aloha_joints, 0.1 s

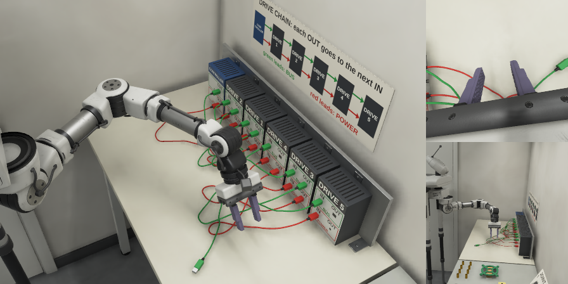R joints -41 92 88 105 -102 -63 22, 743 -206 105, 8 -50 -86, -99 -13 -1, 44. Torso joints 611. Base. Camera 337 -820 1053, 32 66 -68, 90 -43 1
[-0.723, 1.602, 1.527, 1.829, -1.787, -1.102, 0.378, 0.40, 0.611, 0.000, 0.000, 0.000]

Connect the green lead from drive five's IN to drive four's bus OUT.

[-0.723, 1.541, 1.504, 1.826, -1.911, -1.246, 0.764, 0.40, 0.610, 0.000, 0.000, 0.000]
